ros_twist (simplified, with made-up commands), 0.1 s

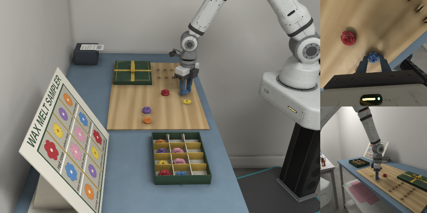R 466 -209 28, -1 0 -100, -90 -43 1, 35. Base. Camera 1108 925 721, -36 -78 -51, -92 40 4

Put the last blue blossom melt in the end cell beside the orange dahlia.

twist: {linear: {x: 0.018, y: 0.035, z: 0.099}, angular: {x: 0.00, y: 0.00, z: 0.00}}
gripper: {position: 0.032}
cmd_vel: {linear: {x: 0.000, y: 0.000}, angular: {z: 0.00}}
